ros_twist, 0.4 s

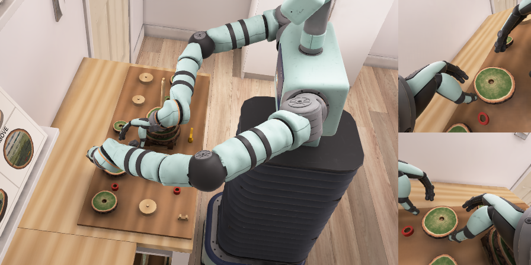R 536 150 92, 30 39 -87, 79 -61 0, 66, tips 13 0 104, 20 78 105, 5 79 105. L 602 234 77, -13 -22 -97, -87 49 0, 38, tips 13 -14 105, 18 -64 106, 4 -65 105. Base. Camera 347 1019 1083, -2 -69 -72, -99 -8 10

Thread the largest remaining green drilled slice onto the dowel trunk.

right_twist: {linear: {x: 0.018, y: 0.007, z: -0.079}, angular: {x: 0.01, y: -0.01, z: -0.05}}
right_gripper: {position: 0.066}
right_thumb: {thumb_x: 0.000, thumb_y: 0.000, thumb_z: 0.000}
right_index: {index_x: 0.000, index_y: 0.000, index_z: 0.000}
right_middle: {middle_x: 0.000, middle_y: 0.000, middle_z: 0.000}
left_twist: {linear: {x: 0.013, y: 0.006, z: -0.048}, angular: {x: 0.01, y: -0.01, z: 0.00}}
left_gripper: {position: 0.038}
left_thumb: {thumb_x: 0.000, thumb_y: 0.000, thumb_z: 0.000}
left_index: {index_x: 0.000, index_y: 0.000, index_z: 0.000}
left_middle: {middle_x: 0.000, middle_y: 0.000, middle_z: 0.000}
cmd_vel: {linear: {x: 0.000, y: 0.000}, angular: {z: 0.000}}
